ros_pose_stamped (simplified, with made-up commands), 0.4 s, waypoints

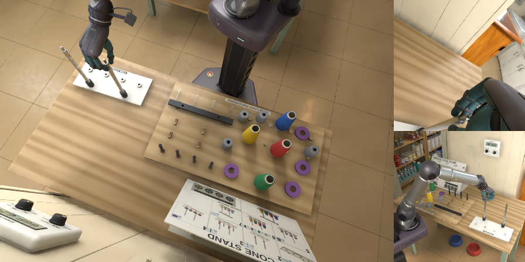R 598 -157 235, -2 -1 -100, 99 11 -2, 11, tips 15 33 125, 21 60 126, 4 59 126, -13 61 122, -28 62 109. Base. Camera 764 361 871, -27 -20 -94, -65 76 2
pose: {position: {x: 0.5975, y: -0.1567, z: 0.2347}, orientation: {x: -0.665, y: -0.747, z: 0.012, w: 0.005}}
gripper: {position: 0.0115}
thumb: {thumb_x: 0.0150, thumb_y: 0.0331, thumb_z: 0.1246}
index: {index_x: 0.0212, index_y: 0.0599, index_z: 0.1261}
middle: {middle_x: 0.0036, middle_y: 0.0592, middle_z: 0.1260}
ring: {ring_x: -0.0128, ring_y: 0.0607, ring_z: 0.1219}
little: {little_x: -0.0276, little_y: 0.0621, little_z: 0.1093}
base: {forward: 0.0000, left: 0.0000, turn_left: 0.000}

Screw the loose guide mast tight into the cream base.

pose: {position: {x: 0.5983, y: -0.1585, z: 0.2383}, orientation: {x: -0.472, y: -0.882, z: -0.001, w: -0.001}}
gripper: {position: 0.0000}
thumb: {thumb_x: 0.0149, thumb_y: 0.0399, thumb_z: 0.1229}
index: {index_x: 0.0208, index_y: 0.0532, index_z: 0.1248}
middle: {middle_x: 0.0045, middle_y: 0.0547, middle_z: 0.1248}
ring: {ring_x: -0.0128, ring_y: 0.0501, ring_z: 0.1218}
little: {little_x: -0.0275, little_y: 0.0518, little_z: 0.1092}
base: {forward: -0.0001, left: 0.0001, turn_left: 0.000}
